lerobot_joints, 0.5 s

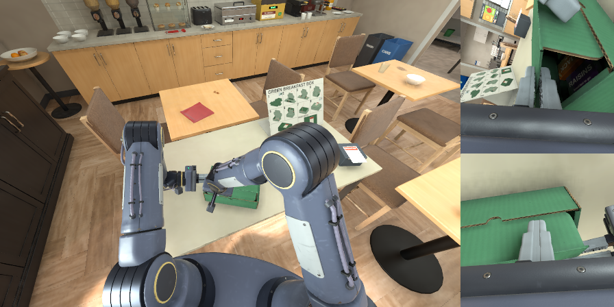R joints -51 55 -9 102 -30 23 73, 406 121 113, 26 13 -96, 1 99 14, 0. L joints 8 63 -32 99 86 90 -58, 477 160 110, 29 -94 -18, -36 7 -93, 6. Torso joints 570. Base. Camera 51 14 781, 65 10 -75, 15 -99 0
{"right_j1.pos": -51.1, "right_j2.pos": 55.4, "right_j3.pos": -9.3, "right_j4.pos": 102.4, "right_j5.pos": -30.4, "right_j6.pos": 23.4, "right_j7.pos": 73.1, "right_grip.pos": 0, "left_j1.pos": 8.3, "left_j2.pos": 62.8, "left_j3.pos": -31.6, "left_j4.pos": 99.2, "left_j5.pos": 85.9, "left_j6.pos": 89.7, "left_j7.pos": -58.2, "left_grip.pos": 5, "t1.pos": 569.7, "forward.pos": 0.0, "left.pos": 0.0, "turn_left.pos": 0.0}

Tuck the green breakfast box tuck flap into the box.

{"right_j1.pos": -36.3, "right_j2.pos": 49.1, "right_j3.pos": -0.4, "right_j4.pos": 97.1, "right_j5.pos": -27.7, "right_j6.pos": 35.5, "right_j7.pos": 58.3, "right_grip.pos": 0, "left_j1.pos": 8.2, "left_j2.pos": 62.7, "left_j3.pos": -31.8, "left_j4.pos": 99.2, "left_j5.pos": 85.5, "left_j6.pos": 89.8, "left_j7.pos": -58.1, "left_grip.pos": 0, "t1.pos": 568.6, "forward.pos": 0.0, "left.pos": 0.0, "turn_left.pos": 0.0}
